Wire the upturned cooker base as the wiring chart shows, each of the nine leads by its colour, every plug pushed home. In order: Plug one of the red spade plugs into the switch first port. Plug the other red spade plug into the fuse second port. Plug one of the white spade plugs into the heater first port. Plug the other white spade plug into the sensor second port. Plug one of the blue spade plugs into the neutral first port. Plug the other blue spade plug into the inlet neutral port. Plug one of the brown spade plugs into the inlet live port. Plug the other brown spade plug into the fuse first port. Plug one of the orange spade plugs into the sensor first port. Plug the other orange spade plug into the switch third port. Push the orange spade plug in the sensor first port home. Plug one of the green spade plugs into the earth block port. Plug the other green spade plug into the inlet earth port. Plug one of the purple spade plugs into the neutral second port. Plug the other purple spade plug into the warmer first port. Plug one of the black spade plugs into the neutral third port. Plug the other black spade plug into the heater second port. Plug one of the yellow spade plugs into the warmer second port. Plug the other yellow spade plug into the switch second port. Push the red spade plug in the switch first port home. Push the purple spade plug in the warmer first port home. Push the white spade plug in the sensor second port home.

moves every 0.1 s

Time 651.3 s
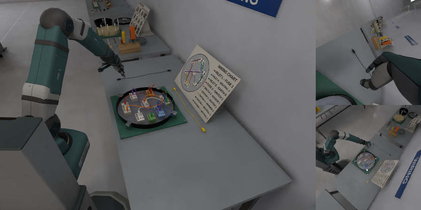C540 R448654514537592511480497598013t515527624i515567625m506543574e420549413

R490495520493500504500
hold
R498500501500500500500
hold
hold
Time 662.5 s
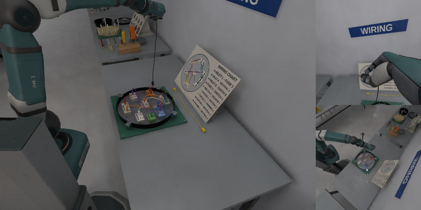C540 R501563483495566575600500507001t515536624i516559625m506545563e417531372

R510482445499508500500
R507485454499507500500
R504489467499505501500
R503494483
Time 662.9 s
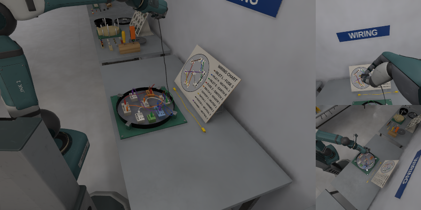C540 R503557464502566575600500498001t515536624i516559625m506545563e409529363

R502498494499501500500t502511496i502490496
Rt501506498i501494498
Rt501505498i501496498
Ri501495499m500500501
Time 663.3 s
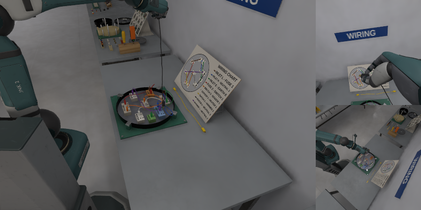C540 R504556463502567574600500497002t515536624i516559625m506545563e409529362

hold
hold
hold
hold
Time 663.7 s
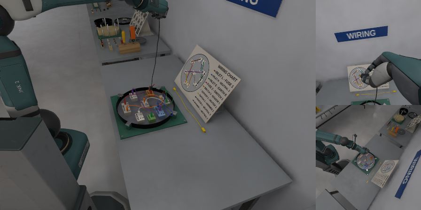C540 R504556463502567574600500497002t515536624i516560625m506545563e409529362

hold
hold
hold
hold
